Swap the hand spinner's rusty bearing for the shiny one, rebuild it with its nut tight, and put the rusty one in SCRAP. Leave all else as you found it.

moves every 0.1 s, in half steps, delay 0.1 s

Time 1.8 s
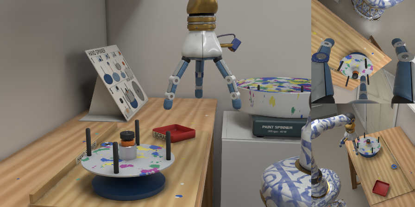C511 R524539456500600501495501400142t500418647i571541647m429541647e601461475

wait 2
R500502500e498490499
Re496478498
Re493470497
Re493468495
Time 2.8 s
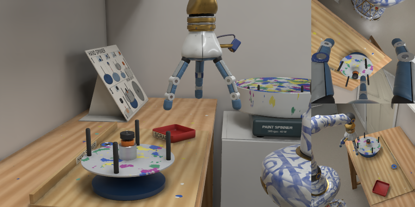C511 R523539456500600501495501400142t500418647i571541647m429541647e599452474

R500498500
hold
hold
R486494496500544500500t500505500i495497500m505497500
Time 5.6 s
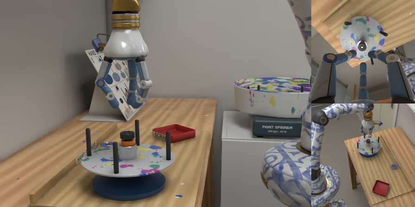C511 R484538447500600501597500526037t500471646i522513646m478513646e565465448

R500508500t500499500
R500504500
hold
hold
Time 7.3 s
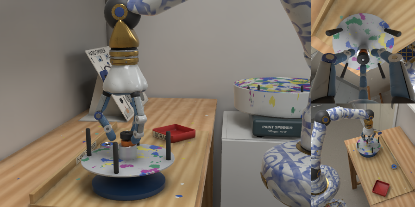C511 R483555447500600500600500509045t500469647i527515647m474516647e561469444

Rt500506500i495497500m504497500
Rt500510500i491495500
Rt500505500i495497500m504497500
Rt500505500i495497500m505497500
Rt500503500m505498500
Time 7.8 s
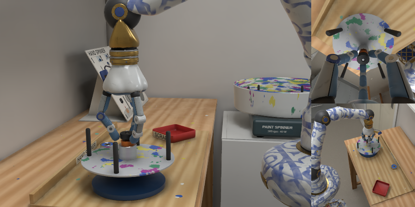C511 R483555447500600500600500509033t500476647i520512647m477513647e561469444

Rt500502499i498499499m501499499
Rt500508496i490494495m509495495
Rt500515493i481489489m518490490
Rt500520490i475485484m524486485
Rt500524488i470483480m529483481
R500498500500490500500t500523487
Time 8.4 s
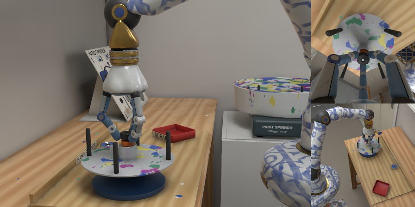C511 R483555447500600500600500509025t500480646i517510646m481511645e561469444

R500498500500472500500t500522488i472484481m528484482
R500498500500462500500i474484482m527486483
R500498500500462500500t500520489i476483483m527488484
R501498498500466500500t500520490i478481485m528490485
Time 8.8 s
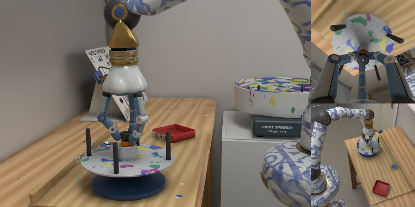C511 R483555447500600500596500529025t500481645i514513645m479508645e561468445

R503498499500468500500t500519490i480480485m529492485
R503498499500466500500i482479485m529494485
R503498499498466499500t500518491i484479487m529495486
R503498499498468499500i485479487m529496486
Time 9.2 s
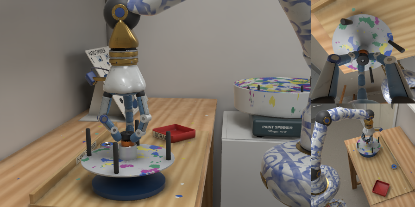C511 R483555447500600500586500551025t500480645i513513645m478507646e560468447

R503498499500468500500
R503498499500468500500t500517492m526493487
R501498503500468500500i479485487m522490488
R498498504499476502500i476487486m519488489
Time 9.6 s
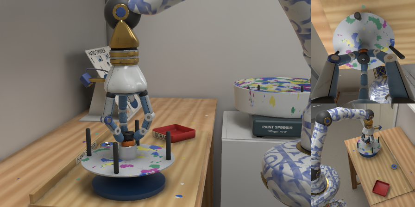C511 R484555446500600500571500570025t500480646i520507646m485513645e560467449

R498498504499488502500i476489487m518488490
Rt500517492m518489490
Rt500516492i478489488m518489490
Rm517489490
R499500502500476500500t500513494i481491490m514491492
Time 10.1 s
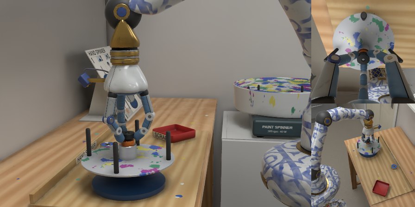C511 R483555447500600500565500576025t500480646i519508646m483512645e561467450

R499498502500432500500t500512495i483492492m512492494
R499498502500404500500t500510496i485492493m512494495
R499500502500394500500i487492494m511495495
R501500503500392500500t500509496i488492494
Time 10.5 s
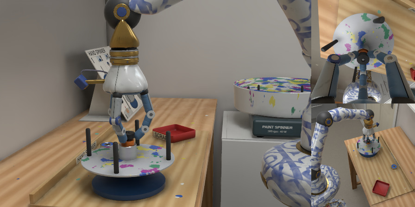C511 R483555447500600500526500597025t500479646i518510646m481510646e560466452

R501500503499394502500i489492494m511496495
R499500502497394501500m510496495
R500498500498392499500t500509496i489494495m509497496
R500498500500392500500
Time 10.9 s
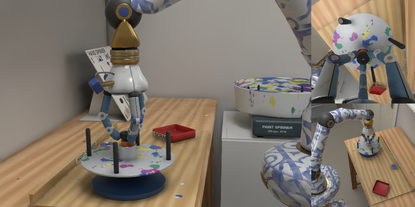C511 R483555447500600500447500585026t500479646i519509646m482510646e559465457

R500500500500392500500
R499500502500392500500
R499498502499394502500t500508497
R499498502497394501500
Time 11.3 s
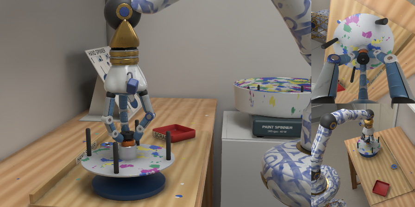C511 R483555447500600500402500519026t500479646i518510646m481511646e558465461

R500500500498392499500
R500500500500392500500m509496497
R500498500499394502500
R500498500499394502500
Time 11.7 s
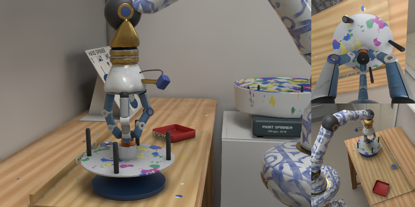C511 R483554447500600500419500441026t500479646i518510646m481511646e557465466

R500500500500392500500
R500500500500392500500e493500512
R500500500500394500500
R500500500500392500500
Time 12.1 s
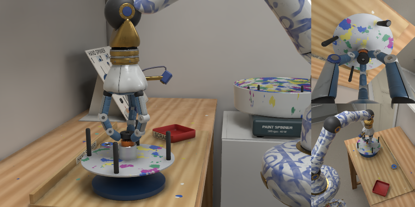C511 R483554447500600500488500401026t500479646i518510646m481511646e556465470

R500498500498392499500
R500498500497394501500
R500500500499394502500
R503498499499392502500
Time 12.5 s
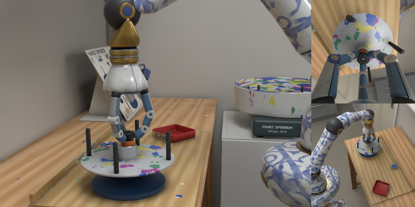C511 R483554447500600500564500423026t500479646i518510646m481511646e555465474

R503498499500392500500
R503500499500392500500
R501498498497392501500
R502498501497416501500
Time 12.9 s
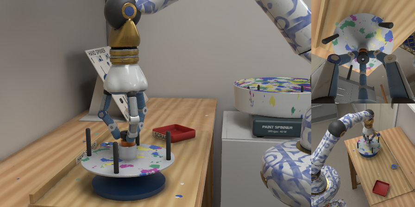C511 R483554447500600501600500495026t500479646i518510646m481510646e554466479

R503500499500462500500
hold
R503498499500500500500
hold
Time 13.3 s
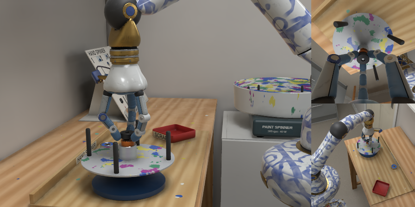C511 R483554447500600500595500533026t500479646i518510646m481510646e553467481

hold
Rt500504498i495497498m504498498
R502500501500504500500t500501500i499500500m501500500
R502500501500510500500t500499500i501500500m499501500
R500498500500520500500t500499500i501501500m499501500
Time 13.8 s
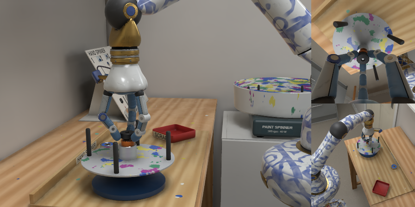C511 R483554447500600500595500531028t500478647i519510647m481510646e553467481

R500500500501552498500t500498500i502502500m498501500
R500500500501586498500t500497500i502502500m497501500
R500500500500604500500t500493500i506504500m494503500
R500500500500606500500i505503500
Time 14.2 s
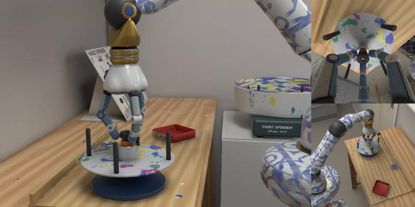C511 R483554447500600500599500484033t500475647i522512647m479512646e553467479

R500498500501606498500t500496500
R500498500501606498500
R500500500501604498500
R500500500501604498500i500501500m500501500
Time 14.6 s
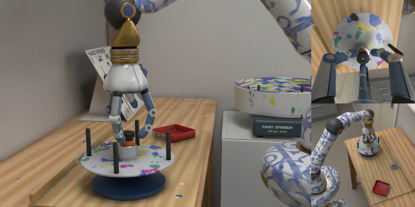C511 R483554447500600500556500417043t500470647i526514647m474514646e555465474

R500500500503606499500
R500500500503606499500
R500500500500604500500
R499498502500606500500
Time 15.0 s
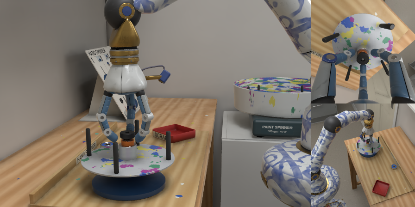C511 R483554447500600500479500402044t500470647i526515647m474515647e556465470

R501498503501606498500
R500500500501604498500
R500500500500604500500
R500500500502606501500
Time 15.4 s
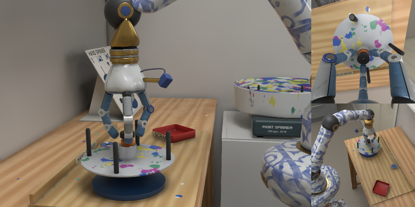C511 R483554447500600500415500447044t500470647i526515647m474515647e557464466

R500500500501606498500
R500500500501606498500
R500500500500606500500
R500500500500604500500
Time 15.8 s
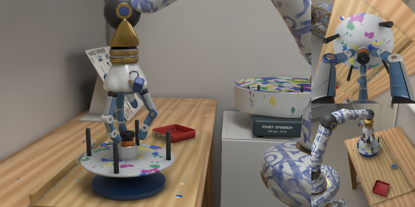C511 R483554447500600500403500526044t500470647i526515647m474515647e558464462

R500500500502604501500
R500500500503606499500
R500498500500606500500
R499498502500606500500
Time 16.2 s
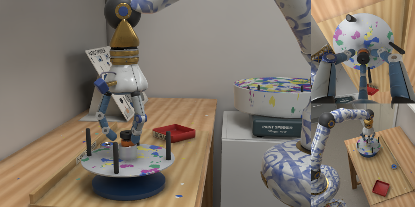C511 R483554447500600500452500588044t500470647i526515647m474515647e559465457

R502500501500606500500
R500500500500604500500
R500498500501604498500e503508471
R500500500501604498500
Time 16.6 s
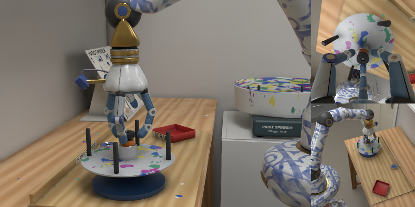C511 R483554447500600500530500595044t500470647i526515647m474515647e560465453

R501500498502606501500
R500500500502606501500
R499500502500606500500
R499500502501598498500
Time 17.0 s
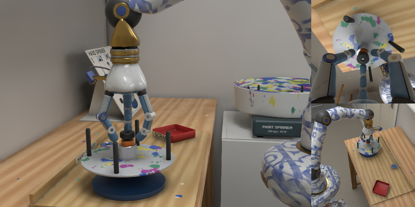C511 R483554447500600500590500544044t500470647i526515647m474515647e561467447

R500498500501560498500
R501500498500520500500
hold
hold
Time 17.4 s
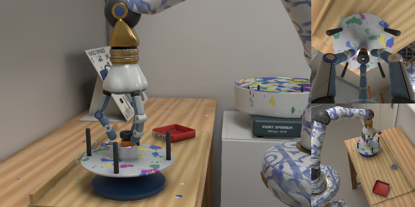C511 R484554447500600500600500508044t500470647i526515647m474515647e561468444

Rt500504500i497498500m502498500
Rt500506500i495497500m504497500
hold
Rt500506500i495497500m504498500
Rm504498500
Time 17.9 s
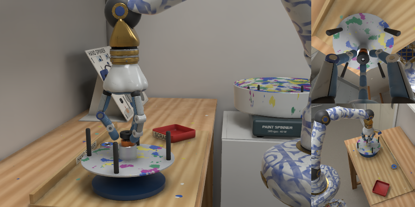C511 R483554447500600500600500509034t500475647i522513647m478513647e561468444

Rt500505498i494496498m506497498
R500498500500492500500t500512494i485491492m515491493
R500498500500456500500t500515493i482489490m517490491
R500498500500416500500t500513494i484490491m515491492
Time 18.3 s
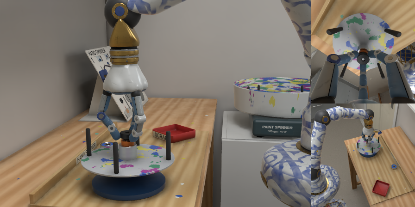C511 R483554447500600500599500516027t500479646i518511646m481511646e561468444

R500498500499396502500t500514493i482489489m518491490
R500498500499394502500t500516493i481487489m520490489
R502498501500392500500m521490489
R502496501500392500500t500517492i480486488m522490488
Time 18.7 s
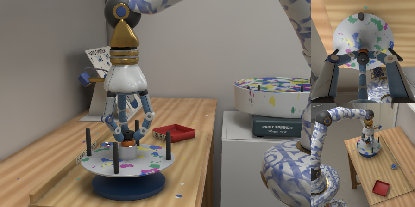C511 R483554447500600500560500580025t500479646i517511646m481510646e560466449

R502496501498394499500
R502498501497394501500t500516492i481487488m521490488
R500498500499394502500i481487489m520491490
R502496501500394500500t500515493i482487489m519491490
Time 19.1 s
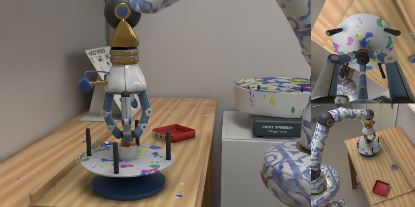C511 R483554447500600500482500598025t500479646i518511646m482510645e560465454

R500496500500392500500
R500498500498394499500
R502498501497394501500
R500498500499394502500
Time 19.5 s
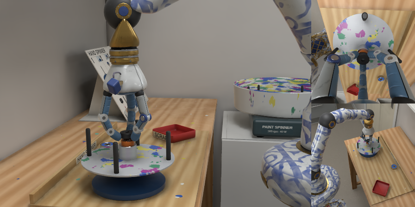C511 R483554447500600500416500555025t500479646i518511646m481510645e559465459

R500498500500394500500
R500498500500392500500
R500498500500394500500
R500496500498394499500
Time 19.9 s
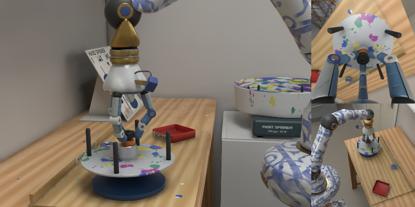C511 R483554447500600500403500476025t500479646i518510646m481510645e558464463

R500498500498394499500
R500498500499394502500
R500496500499394502500i483488489
R500496500498394499500
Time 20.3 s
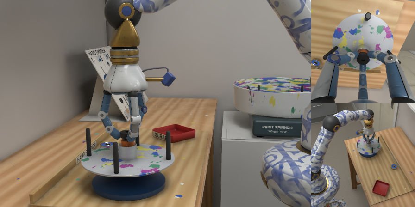C511 R483554447500600500451500413025t500479646i518510646m481510645e557464468

R500498500498392499500
R500498500499394502500
R500496500499394502500e499500513
R500496500500394500500
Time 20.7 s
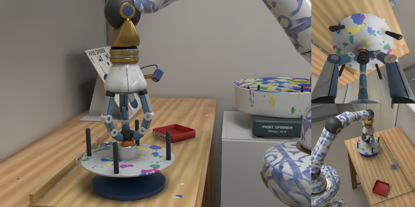C511 R483554447500600500529500404025t500479646i518510646m482510645e556465472

R500498500500392500500
R501496498497392501500
R503496499497394501500
R502498501499394502500
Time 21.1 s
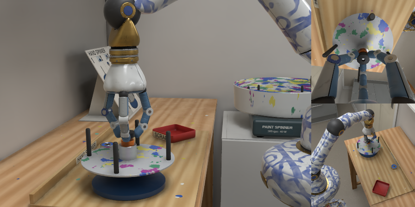C511 R483554447500600500590500456025t500479646i518510646m482510645e554466476

R500496500499392502500
R500496500500400500500i482487489
R502496501500440500500
R502496501500480500500
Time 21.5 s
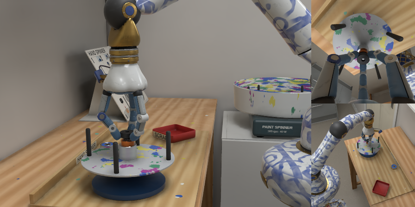C511 R483554447500600500596500529025t500479646i518510646m482510645e553467480

hold
hold
Rt500508497i490493496m510495496
R501496498500504500500t500499500i499500500m501500500
R500496500500508500500i501500500m499500500
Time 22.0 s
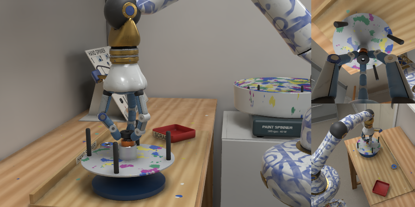C511 R483554447500600501595500532026t500479646i518510646m482510646e553467481

R500498500500516500500t500499500i501501500m499501500
R500500500500552500500t500499499i501501499m498501499
R502500501500588500500t500498499i502501499m498501499
R502500501501602498500t500494500i505503499m495503500
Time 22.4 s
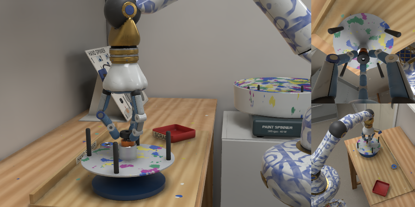C511 R483554447500600500600500503031t500477646i521512646m480512646e553467480

R500498500501606498500t500494501
R500498500500606500500i504503501m496502501
R500500500500604500500
R500500500501604498500t500499500
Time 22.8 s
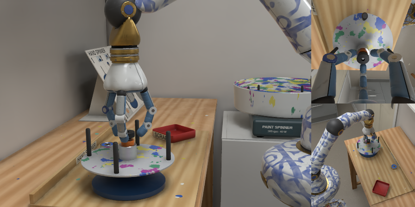C511 R483554447500600500572500430042t500471647i525514646m475514646e555465475

R500500500501606498500
R500500500503606499500
R500498500503606499500
R500500500500606500500
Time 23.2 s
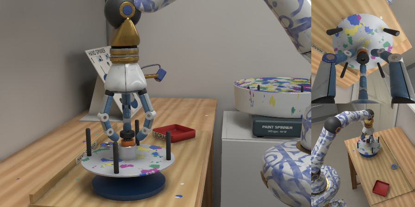C511 R483554447500600500499500400043t500470646i526515647m475514646e556465471

R502500501500604500500
R500500500501604498500
R498500499501604498500
R500500500500606500500
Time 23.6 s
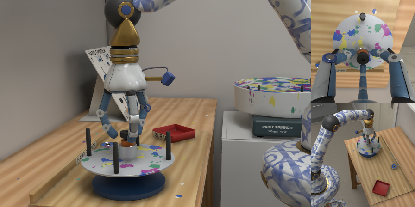C511 R483554447500600500427500431043t500470646i526515647m475514646e557464467

R502498501500606500500
R500498500500606500500
R500500500501606498500
R500500500501606498500
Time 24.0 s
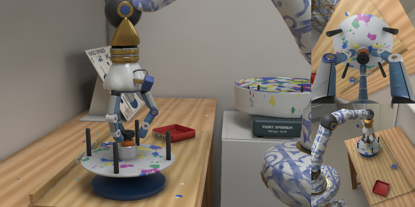C511 R483554447500600500400500506043t500470646i526515647m475514646e558464463

R500500500502604501500
R500500500502604501500
R500500500500606500500
R500500500500606500500
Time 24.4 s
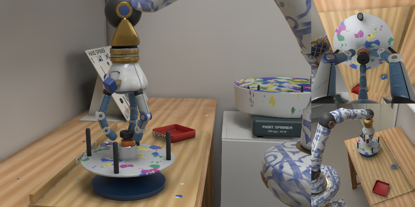C511 R483554447500600500435500576043t500470646i526515647m475514646e559464458

R502500501501604498500
R502498501501604498500
R500498500500606500500
R500500500502606501500
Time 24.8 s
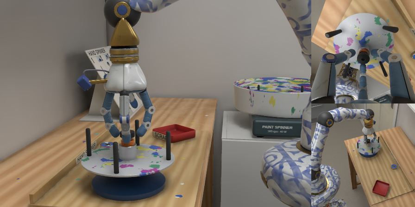C511 R484554447500600500510500599043t500470646i526515647m475514646e560465454

R500500500502606501500
R500500500500604500500e503508471
R500500500500604500500
R500498500501606498500
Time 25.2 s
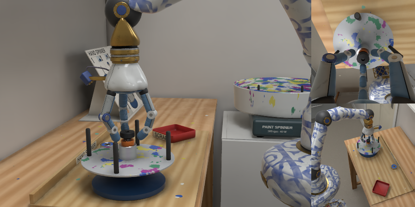C511 R484554447500600500579500561043t500470646i526515647m475514646e561466449

R500500500501598498500
R500500500500560500500
hold
hold
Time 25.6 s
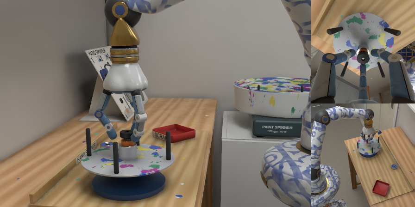C511 R484554446500600500600500509043t500470646i526515647m475514646e561468444

R500500500502500501500
hold
R500500500500500500500
Rt500502500i498498500m502499500
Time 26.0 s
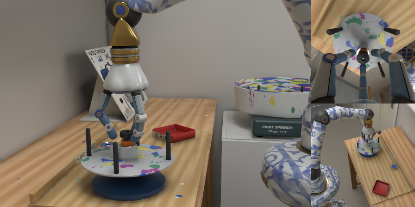C511 R484554446500600500600500508043t500470646i526515647m475514646e561468444

Rt500505500i496497500m504498500
Ri496497500
Rt500505500i495498500m504498500
Rt500505500i495498500m504498500
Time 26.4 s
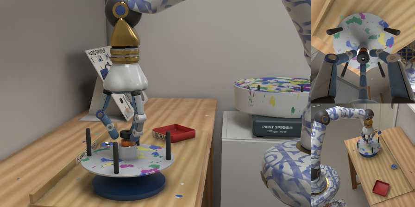C511 R484554447500600500600500508035t500475646i523513647m478513646e561468444

Rt500504499i494497498m505497498
Rt500516493i480488489m520488489
Rt500518491i478487486m522487487
R500498500500492500500t500515493i481489489m518490490
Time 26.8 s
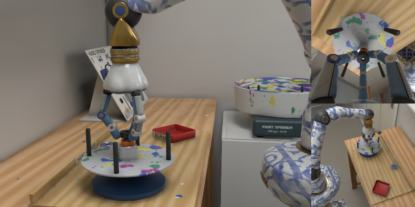C511 R484554447500600500600500508026t500479646i518511646m482510645e561468444

R500498500500454500500i482489490
R500498500500414500500t500515493m518490490
R500496500500398500500t500516492i480487488m520489489
R500496500500394500500t500519491i477486486m523488487
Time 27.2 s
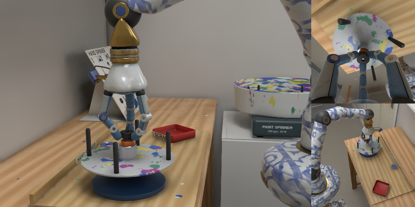C511 R484554447500600500587500550025t500479646i518511645m482510645e561467446

R500498500497392501500t500521489i474484483m525486484
R500498500497394501500t500522489i473483482m526485483
R500498500500394500500t500521489i474483482
R500498500500394500500t500520489i475484483m526486484
